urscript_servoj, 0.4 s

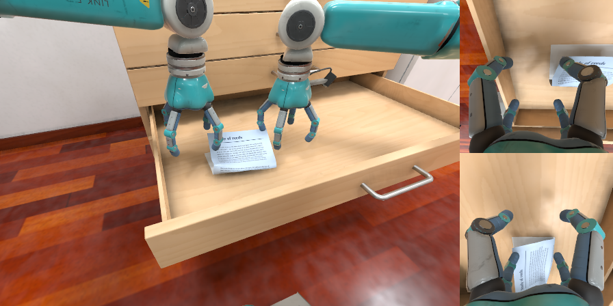R joints 56 57 -42 110 58 -94 -77, 485 -282 349, -1 -6 -100, -67 74 -4, 92, tips 0 -52 123, 53 0 123, 0 53 123, -52 0 123. L joints 102 9 -79 66 -106 83 32, 505 -74 372, 0 5 -100, 67 -74 -4, 92, tips 0 53 123, 53 0 123, 0 -53 123, -53 0 123. Torso joints 17. Camera 164 -29 607, 72 -27 -64, -34 -94 0
servoj([0.9821, 0.9954, -0.7296, 1.9272, 1.0106, -1.6443, -1.3432]) # right
rq_move(70) # right
set_thumb([0.000, -0.052, 0.123]) # right
set_index([0.053, 0.000, 0.123]) # right
set_middle([0.000, 0.053, 0.123]) # right
set_ring([-0.052, 0.000, 0.123]) # right
servoj([1.7732, 0.1624, -1.3847, 1.1582, -1.8485, 1.4527, 0.5574]) # left
rq_move(69) # left
set_thumb([0.000, 0.053, 0.123]) # left
set_index([0.053, 0.000, 0.123]) # left
set_middle([0.000, -0.053, 0.123]) # left
set_ring([-0.053, 0.000, 0.123]) # left
set_torso([0.017])

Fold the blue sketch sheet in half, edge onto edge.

servoj([0.9744, 0.9553, -0.7634, 1.8574, 0.9658, -1.5969, -1.3686]) # right
rq_move(69) # right
set_thumb([0.000, -0.053, 0.123]) # right
set_ring([-0.053, 0.000, 0.123]) # right
servoj([1.7691, 0.1617, -1.3875, 1.1572, -1.8511, 1.4488, 0.5578]) # left
rq_move(67) # left
